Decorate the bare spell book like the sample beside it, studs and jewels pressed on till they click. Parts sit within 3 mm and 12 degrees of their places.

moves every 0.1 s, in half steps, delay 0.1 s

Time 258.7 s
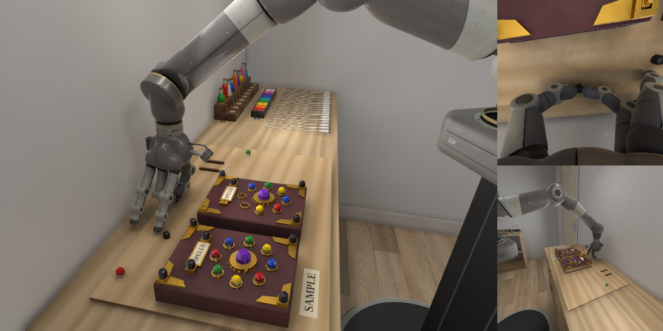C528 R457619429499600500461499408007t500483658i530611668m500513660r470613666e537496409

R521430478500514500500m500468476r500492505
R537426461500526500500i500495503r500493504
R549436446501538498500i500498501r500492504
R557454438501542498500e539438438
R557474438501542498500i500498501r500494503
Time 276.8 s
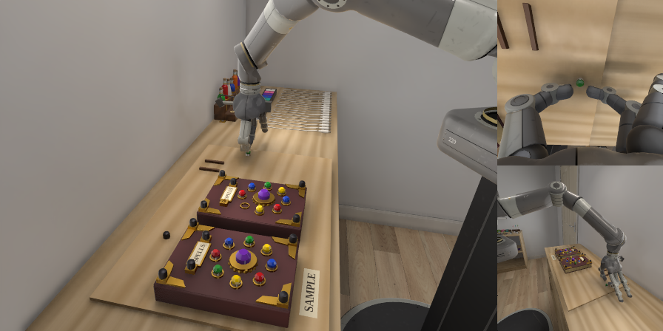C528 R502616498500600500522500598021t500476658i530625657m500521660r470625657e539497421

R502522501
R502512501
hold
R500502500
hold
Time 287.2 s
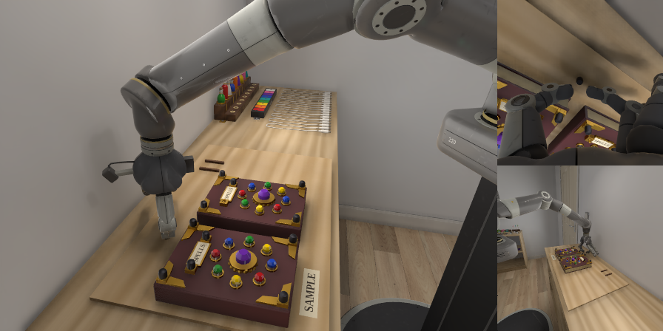C528 R459615397500600500470500595020t500477658i530625657m500520660r470625656e542500369

hold
R500506500
R500514500
R498524499501500498500e495522496
R498528499e495524496
R500524500e496516499
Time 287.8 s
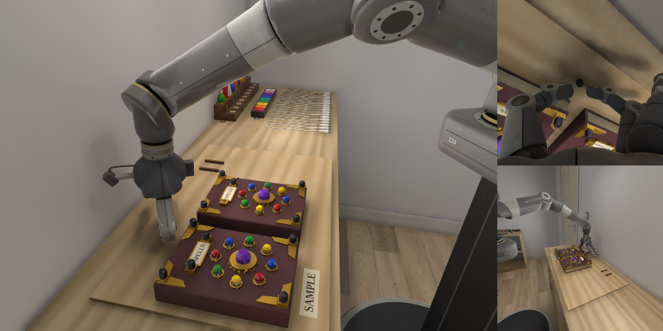C528 R458618397500600500470500595020t500477658i530625657m500520660r470625656e541503368

R502514501
R500506500
hold
R500500500
hold
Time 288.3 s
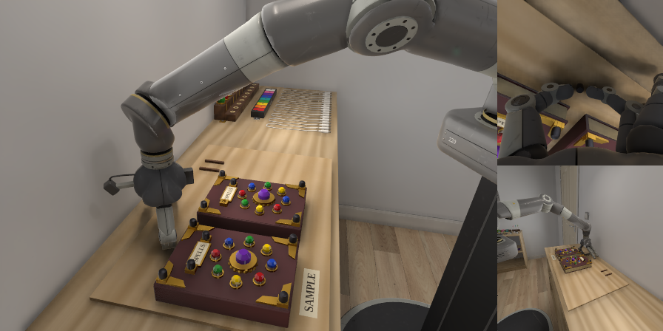C528 R458622396500600500470500595020t500477658i530625657m500520660r470625656e540505368

Rt500505500m500496500
Rm500495500
Rt500505500
Rt500504500m500495500
Rt500503500m500495500
Rt500503500m500495500
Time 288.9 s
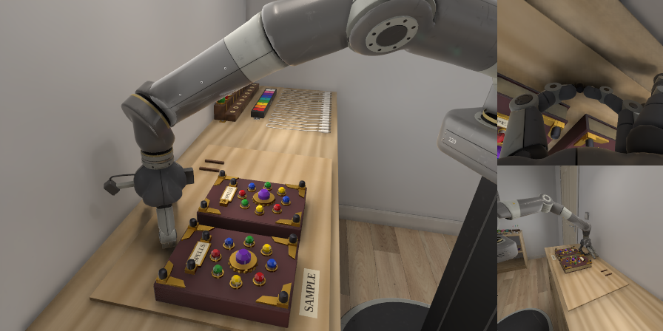C528 R458621396500600500470500595010t500482658i530625657m500515660r470625656e540505368

Rt500502498i500499501m500495497r500499501
Rt500509494i500495504m500484490r500494505
Rt500516489i500493506m500474481r500493506
Rt500519487i500492506m500471478r500493506
R500498500t500520487i500492506m500469477r500492506
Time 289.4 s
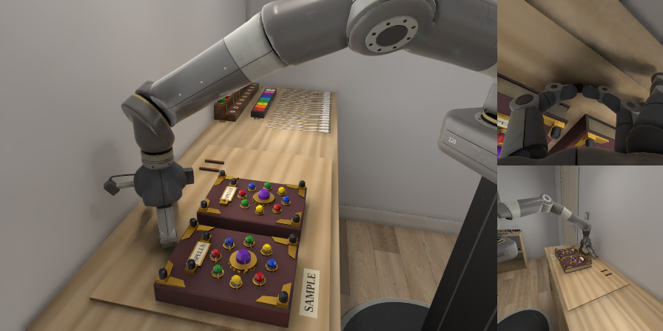C528 R458621396500600500470500595007t500483658i530621660m500513660r470621660e540505368

R502488501499500502500t500521486i500492506r500492506
R503474503i500492505r500492506
R509452506500496500500i500492505r500492505
R516436508500490500500i500492505m500468476r500492505
R534428518500482500500i500492505r500492505
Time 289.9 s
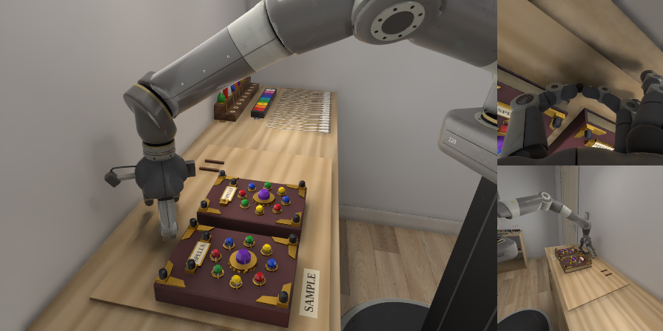C528 R459616397500600500469500595007t500483658i530609668m500513660r470610669e542500368

R553428529500474500500i500492504r500492505
R566444539501468498500i500492504
R573464544501464498500i500493504
R573484544501462498500e531444521
R570498541501464498500e524456520
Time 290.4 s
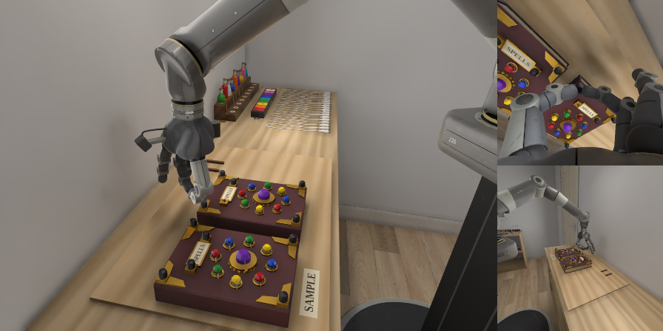C528 R474600405499600500446499584007t500483658i530598675m500513660r470600675e552479371

R557510531501472498500
R542518523501480498500
R526520515501488498500
R512516509501494498500
R503510503
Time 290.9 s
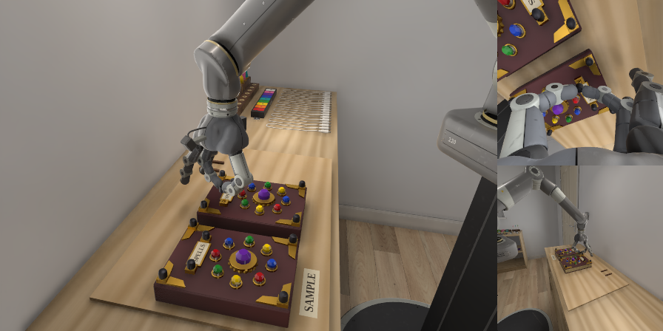C528 R488602413499600500427499568007t500483658i530595676m500513660r470599675e555471376

hold
R500500500
hold
hold
R500506500
R502510501498500499500
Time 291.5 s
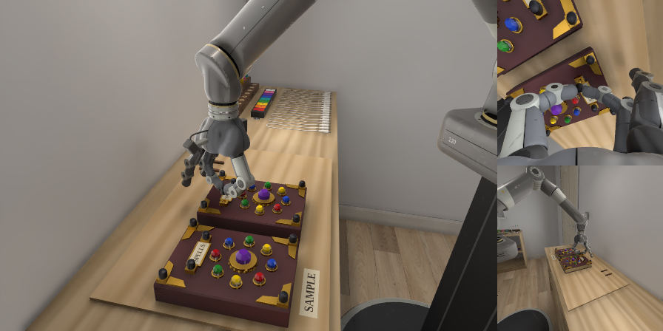C528 R488604414500600500426500567007t500483658i530595676m500513660r470599675e555472376

R502512501
R499514502
R500518500
R500520500
R502520501
